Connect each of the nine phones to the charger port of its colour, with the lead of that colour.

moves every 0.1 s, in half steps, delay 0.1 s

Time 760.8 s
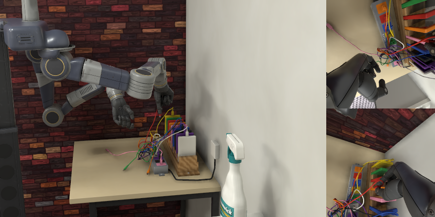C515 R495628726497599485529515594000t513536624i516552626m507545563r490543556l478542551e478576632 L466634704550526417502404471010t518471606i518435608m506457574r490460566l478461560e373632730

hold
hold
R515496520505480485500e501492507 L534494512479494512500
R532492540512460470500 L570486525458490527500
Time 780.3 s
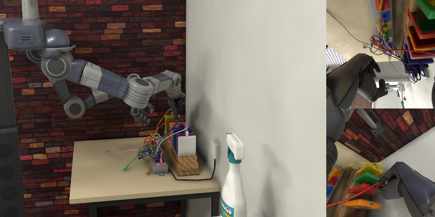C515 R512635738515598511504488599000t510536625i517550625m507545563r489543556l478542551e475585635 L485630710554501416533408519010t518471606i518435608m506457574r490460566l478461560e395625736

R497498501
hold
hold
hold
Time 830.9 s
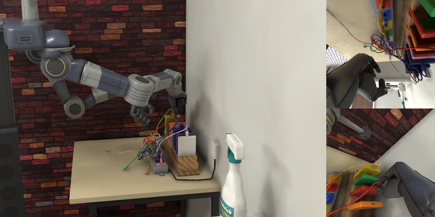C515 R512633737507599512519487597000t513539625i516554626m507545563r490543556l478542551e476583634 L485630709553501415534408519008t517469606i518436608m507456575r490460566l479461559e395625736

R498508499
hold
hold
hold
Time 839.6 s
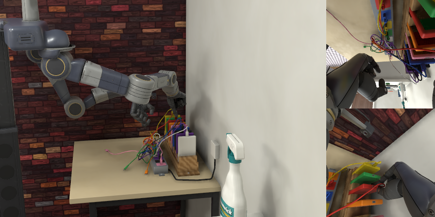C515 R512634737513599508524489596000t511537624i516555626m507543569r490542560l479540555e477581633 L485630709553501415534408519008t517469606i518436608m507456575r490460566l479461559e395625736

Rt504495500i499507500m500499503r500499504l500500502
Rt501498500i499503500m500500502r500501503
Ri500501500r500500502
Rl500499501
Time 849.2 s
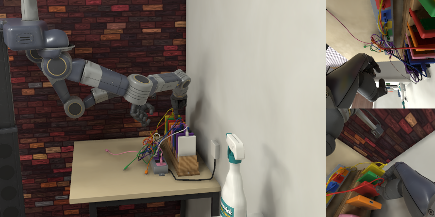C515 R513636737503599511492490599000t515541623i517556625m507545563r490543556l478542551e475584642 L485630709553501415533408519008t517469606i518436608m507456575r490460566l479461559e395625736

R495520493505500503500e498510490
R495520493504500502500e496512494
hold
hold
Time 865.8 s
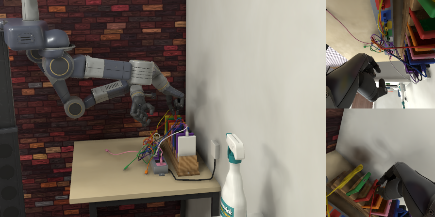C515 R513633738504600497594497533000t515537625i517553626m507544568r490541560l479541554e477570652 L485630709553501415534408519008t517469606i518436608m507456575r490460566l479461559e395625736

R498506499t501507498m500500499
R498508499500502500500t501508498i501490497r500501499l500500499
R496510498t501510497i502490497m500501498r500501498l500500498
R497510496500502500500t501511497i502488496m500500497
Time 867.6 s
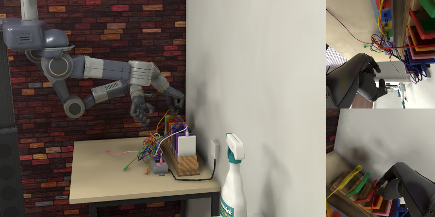C515 R513633738505600498595496530000t514538625i517552626m507545563r490543556l478541551e477570653 L485630709553501415533408519008t517469606i518436608m507456575r490460566l479461559e395625736

hold
R498522495
R499524493
hold
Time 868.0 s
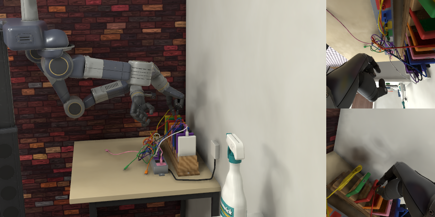C515 R513633738505600498595496530000t514538625i517552626m507545563r490543556l478541551e476570653 L485630709553501415533408519008t517469606i518436608m507456575r490460566l479461559e395625736

R499524493
R496522494
R496522494
hold
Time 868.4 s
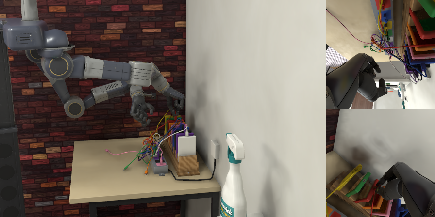C515 R513634738505600498595496530000t514538625i517552626m507545563r490543556l478541551e476571653 L485630709553501415533408519008t517469606i518436608m507456575r490460566l479461559e395625736

hold
R497516496
R497510496
R496504498
R496500498
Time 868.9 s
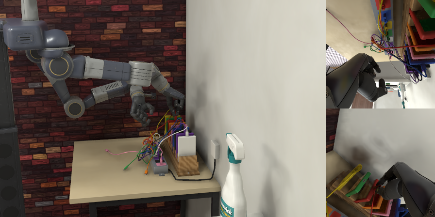C515 R513634738504600498595496530000t514538625i517552626m507545563r490543556l478541551e476571653 L485630709553501415534408519008t517469606i518436608m507456575r490460566l479461559e395625736

R496500498
hold
hold
Rt502511496i502489496m500500501
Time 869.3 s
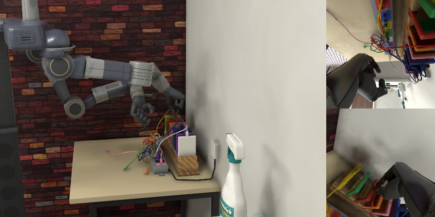C515 R513634738504600498595497530000t514538625i517552626m507545563r490543556l478541551e477571653 L485630709553501415534408519008t517469606i518436608m507456575r490460566l479461559e395625736

R498500499t501504498i500498499m500499504r500498502l501500502
Rt501494500i499510500m500498508r500498507l501498507
Rt501490500i499514500m500500507r500498506l501498505
Rt501489500i499515499m500500506
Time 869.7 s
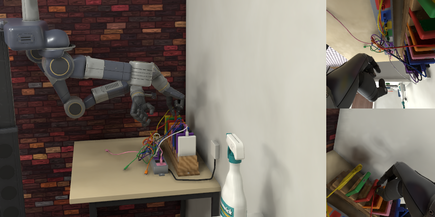C515 R513634738504600497595497530000t515536624i516556626m507543568r490541561l478540555e476571653 L485630709553501415534408519008t517469606i518436608m507456575r490460566l479461559e395625736

Rt500490500i499509500m500501503r500500502l500500502
Rt500493500i499503500r500500502
Rm500500502r500500502
R498496499i500499500r500500502l500500502
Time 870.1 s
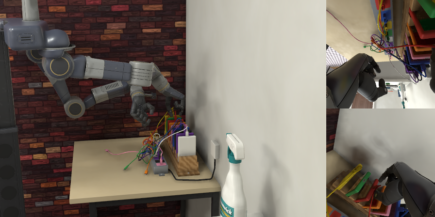C515 R513634738504600497595497530016t515525624i515567625m507544572r490540564l478539558e476571653 L485630709553501415534408519008t517469606i518436608m507456575r490460566l479461559e395625736

Rt500499500r500500502
R496494498t501500500l501500501
R496492498t501501500
Rt501502500
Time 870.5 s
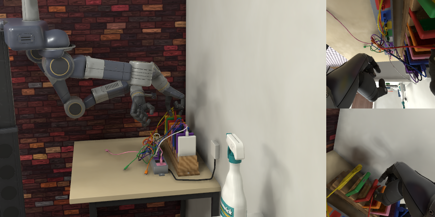C515 R513633738504600497595497530016t515524624i515567625m507544574r490540566l479539559e477571653 L485630709553501415534408519008t517469606i518436608m507456575r490460566l479461559e395625736

R498496499t500502500
Rt500502500
hold
hold
R498486499i500498500 L486496482511502501500t500502500i500499500
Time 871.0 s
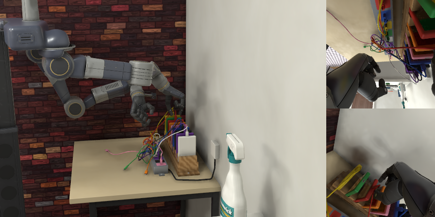C515 R513633738504600497595497530014t515527624i515567625m507544574r490540566l479540559e477570653 L485630709553501415534408519008t517469606i518436608m507456575r490460566l479461559e395625736

R498470499t500505499i501494499m500499499r500500499l500500499e503482504 L472496462523506502500
R497452496t500502500i500498500m499500500r500499500l500499500e504474500 L452514439538510505500
R497448496t500503499i500496499r500500499e504476497 L438536426547514503500
R497464496t501507499i501493498m500500498r500500498l500500499e502486501 L434550424549520499500
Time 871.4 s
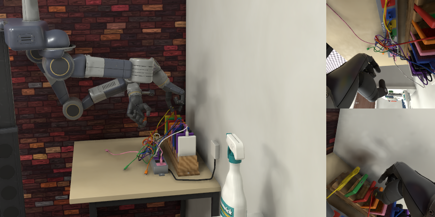C515 R513627738504600497595497530009t515529624i516563625m507544573r490540566l479539559e477567652 L480632702549516414536407503011t517471606i518435608m507456575r490460566l479461559e393626734

Rt500501500i500499500m500500501r500501500l500501500e500494504 L440558431548524496500
Rt500504499i500496499m500500499r500500499l500501499 L447560444547528498500
R498500499499502502500t499496501i499505501m500500502r500500502l500500501 L453558455548528501500
R493492481498506508500i499504501r500500501 L459552465550526506500
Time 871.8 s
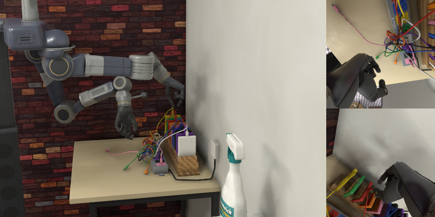C515 R513622737504600497595497530004t516533623i516560624m506544573r490540565l479540559e478565652 L466645688535547419531412463011t517471606i518435608m507456575r490460566l479461559e387629731

R485484457500512518500 L466546473552522512500
R473482427501520529500 L475540479554518512500
R463488405501524540500e511502426 L477536483556514513500
R457498395504522548500e507512410 L482534487555510515500
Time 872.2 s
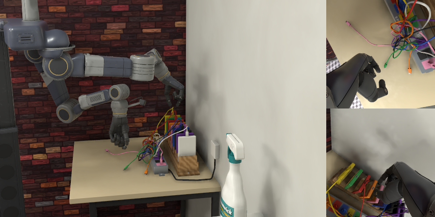C515 R509620729491600498597509521009t515530624i515564625m506544575r490540566l478539559e479564645 L458657682518577439527436428011t517471606i518435608m507456575r490460566l479461559e392627728

R453506395507518550500 L485532489553508514500
R448514400508514548500 L487530489549508513500e556464471
R444520404505508545500 L489526490544508510500e571450485
R437526410501500540500 L492528498546506511500e571442476
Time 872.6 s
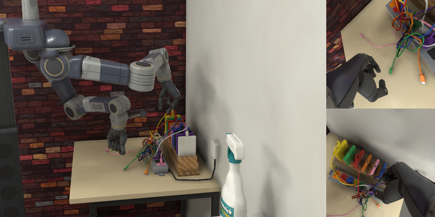C515 R499621707458590506590542509009t515529624i515564625m506544575r490540566l478539559e479569624 L455665681506596473526472407011t517471606i518435608m507456575r490460566l479461559e403620721

R434530420495494533500 L494530504547504509500e549448448
R443530437491490524500 L494528499534502507500e523464442
R456526457488488516500 L494522499520502505500
R474514481 L496512503510502503500
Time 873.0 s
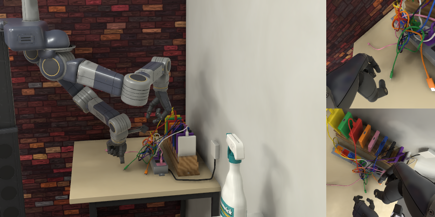C515 R486626689437578503577563510009t515529624i515564625m506544575r490540566l478539559e475577610 L454671681499600504523505403011t517471606i518435608m507456575r490460566l479461559e414610712

R490504497 L496504503503500499500
L497500501
hold
R498498499 L497498501498498499500
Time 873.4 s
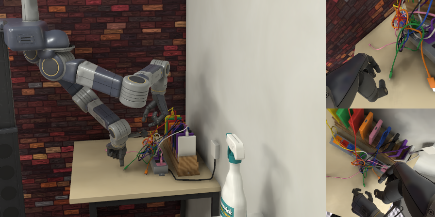C515 R482628687434575498575565510009t515529624i515564625m506544575r490540566l478539559e474578609 L453673682498600509523509403011t517471606i518435608m507456575r490460566l479461559e414609709

R508492493 L499500502491492496500
R519484487 L500500504482484491500
R530478483 L501500507477480487500
R533476482 L501502507477480487500
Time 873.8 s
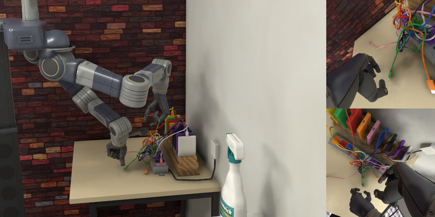C515 R485627685434575498575565510009t515529624i515564625m506544575r490540566l478539559e474577608 L454673681501600502529502404011t517471606i518435608m507456575r490460566l479461559e413610713

R528478483e503480495 L500502504478480490500
R523482484 L500500504478480490500
R514488489 L500500504479480488500
R504494497500500500500 L502502505479480488500
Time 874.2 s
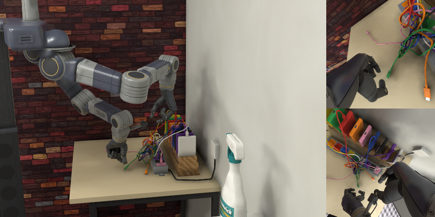C515 R492623681434575498575565510009t515529624i515564625m506544575r490540566l478539559e474573607 L455674682511598486543483411011t517471606i518435608m507456575r490460566l479461559e410615720

L502502505477480487500
L499502506477478487500
L499502506478480490500
L501500503478480490500
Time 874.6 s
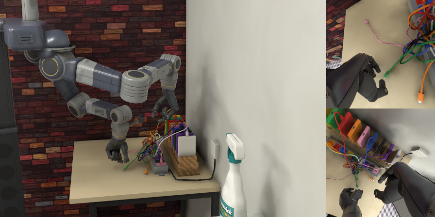C515 R493622681434575498575566510009t515529624i515564625m506544575r490540566l478539559e474573607 L456674682523594473554465423011t517471606i518435608m507456575r490460566l479461559e404620727

L501500503479480488500e462522511
L500504504481482489500e456524503
L500512504488488492500
L500520500
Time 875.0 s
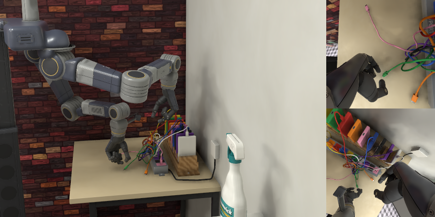C515 R493622681434575498575566510009t515529624i515564625m506544575r490540566l478539559e474573607 L457674683535586463560449438011t517471606i518435608m507456575r490460566l479461559e395625729

L501520498
R497500501 L501516498
hold
L497502501
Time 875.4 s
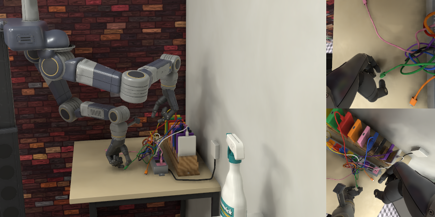C515 R493622681434575498575566510009t515529624i515564625m506544575r490540566l478539559e474573607 L458678682537585463561448440011t517471606i518435608m507456575r490460566l479461559e394626729

hold
hold
hold
L498502499509500509500e517492479
L498502499518500518500i500498501e535480459
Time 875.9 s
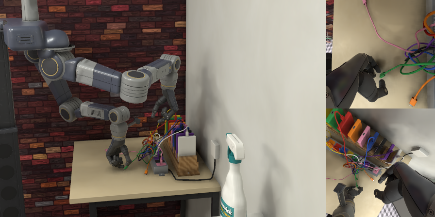C515 R492622681434575498575566510009t515529624i515564625m506544575r490540566l478539559e474573607 L458678683536586464561449440010t517471606i518436607m507456575r490460566l479461559e394626729

L499504497523498522500e543474452
L499504497523498522500
L499502497515500516500i500500499
L497498501507500508500
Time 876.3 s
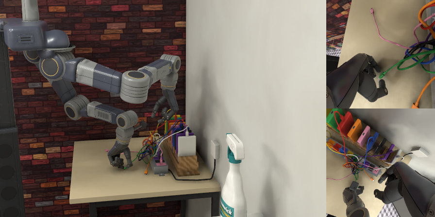C515 R493622681434575498575566510009t515529624i515564625m506544575r490540566l478539559e474573607 L458680682522595479568469434011t517471606i518434608m507456575r490460566l479461559e402621720

Li500501500
L497498501
hold
hold
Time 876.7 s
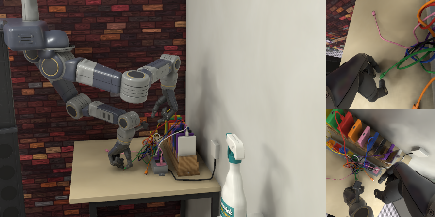C515 R492622681434575498575566510009t515529624i515564625m506544575r490540566l478539559e474573607 L457680683520596480569472433011t517471606i518435608m507456575r490460566l479461559e405619718

L500502500505500504500t500496500i500504500
L500502500509500509500t500495500i500505500
L498500499509500509500i501505500
L497500501i501505500
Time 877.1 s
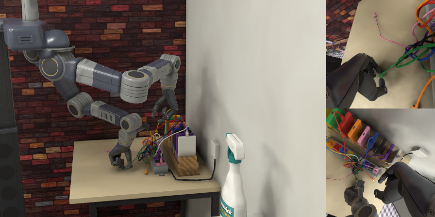C515 R492622681434575498575566510009t515529624i515564625m506544575r490540566l478539559e474573607 L458680682516597485570478432006t517468606i518439608m507456575r490460566l479461559e407617716

L497500501502500501500i501505500
L496500503t500499500i500505500
L497500501t500501500i500501499
Lt500499499i500502498m500500499r500500499
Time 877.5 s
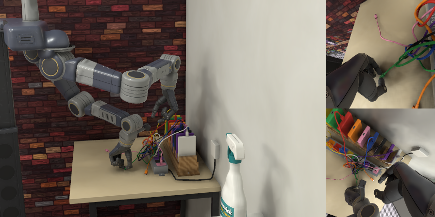C515 R492622681434575498575566510009t515529624i515564625m506544575r490540566l478539559e474573607 L458681683515598486570480432002t517467607i518443609m507456575r490460566l479461559e408616714

L497500501t501496498i501504497m500500497r500500497l501500498
hold
Lt500496498i501505498m500500497r500500497l501500497
Lt500497499i500502500m500500497r500500497l501500497
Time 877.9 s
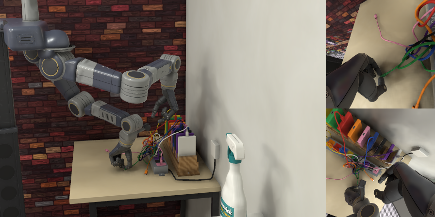C515 R492622681434575498575566510009t515529624i515564625m506544575r490540566l478539559e474573607 L458681683515598486570480432000t518465605i519446606m507456572r490460563l479461557e408616714

L497500501i500503500m500500497
Lt500496499m500500497r500500497l500500498
L497500501t500495498i501503499m500500497r500499497l500500498
L497496501m500500497l500499498
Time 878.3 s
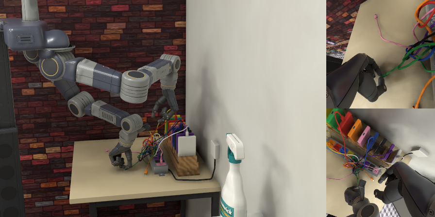C515 R492622681434575498575566510009t515529624i515564625m506544575r490540566l478539559e474573607 L458681683515598486570480432000t518465606i519446607m507456568r490460560l479461554e408616714

L497492501t500494497i501504498m500500497r500499497l500499498
L499486502t500495498i500503499m500500497
L500482504t500498499i500502500m500499498r500499499l500499499
L502478505i500501500m500499500l500499500
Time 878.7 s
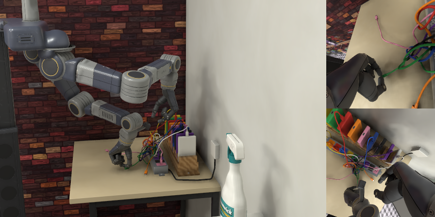C515 R492622681434575498575566510009t515529624i515564625m506544575r490540566l478539559e474573607 L458679683515598486570480432000t518464606i519446607m507456565r490459557l479460552e408616715

L504478506m500500502r500499502l500499501
L504478506t500498499i500502499m500501503r500500502l500500502
L502484505
L498492504
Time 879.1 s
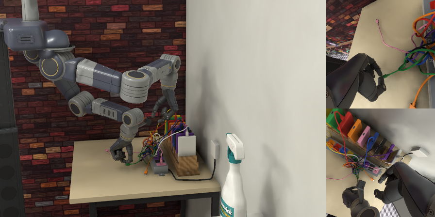C515 R492622681434575498575566510009t515529624i515564625m506544575r490540566l478539559e474573607 L459674684515598486570480432000t518464606i519446608m507456566r490458559l478459553e409616716

hold
hold
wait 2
L496508498
L495518497
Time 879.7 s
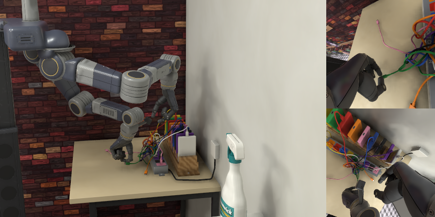C515 R492622681434575498575566510009t515529624i515564625m506544575r490540566l478539559e474573607 L459674684515598486570480432000t518464606i519446608m507456567r490458559l478460554e409616716

L493522497
L491522496
L493520497
L495514497
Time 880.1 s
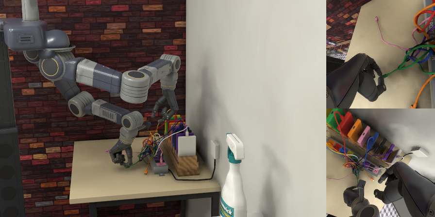C515 R492622681434575498575566510009t515529624i515564625m506544575r490540566l478539559e474573607 L458678683515598486570480432000t518464606i519446608m507456567r490458559l478460554e408616715

L496508498
L496506500i500503499r500500501l501500501
L496506500t500497499l501500500
Lt500496499i501504499m500499499r500500499
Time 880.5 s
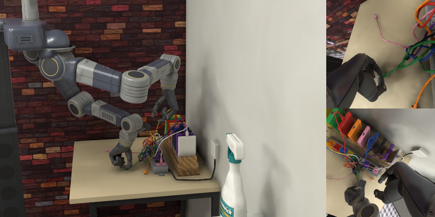C515 R492622681434575498575566510009t515529624i515564625m506544575r490540566l478539559e474573607 L458680683515598486570480432000t518464606i519446608m507456567r490458559l478460554e408616714

Li501504498l500500499
hold
Lt500497499i500503498
Lt500499500i500501500
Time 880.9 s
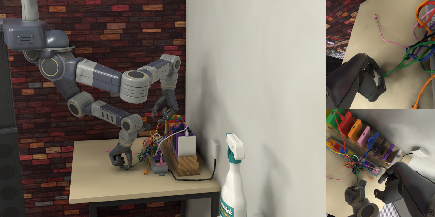C515 R492622681434575498575566510009t515529624i515564625m506544575r490540566l478539559e474573607 L458681683515598486570480432000t518464605i519446608m507455566r490458559l479460553e408616714

Lt500501500i500499500r500500501l500500501
Lt500502500i500498500
Lt500504500i500496500
Lt500505502i499495500
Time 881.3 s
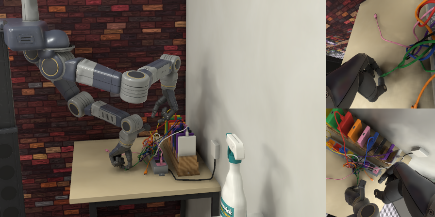C515 R492622681434575498575566510009t515529624i515564625m506544575r490540566l478539559e474573607 L458681682515598486570480432000t518466605i519445608m507455566r490458560l478460554e408616714

Lt500507502i499490500m500501504r500500502l500500502
Lt500503501i499492500m500501505r500500503
Lt499501500m499500506
Lm499500504r500500502l500500502
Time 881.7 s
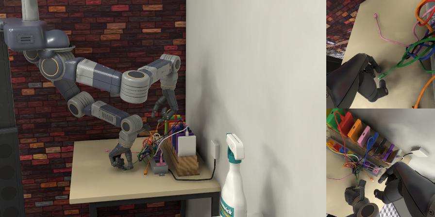C515 R492622681434575498575566510009t515529624i515564625m506544575r490540566l478539559e474573607 L457681682515598486570480432011t518472607i518436608m507457570r490459562l478460556e408616714

Lm500500503r500500502
Li499499500m500500502l500500502
Lr500500502
Lr500501501
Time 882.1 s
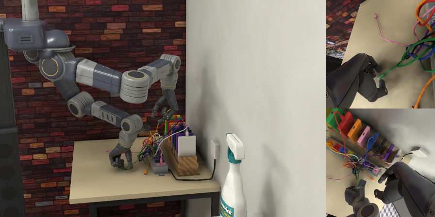C515 R492622681434575498575566510009t515529624i515564625m506544575r490540566l478539559e474573607 L457681682515598486570480432011t517471606i517435608m506456574r490459564l478460558e408616714

Lr500501501l501501501
Lr500501501l501501501
hold
hold
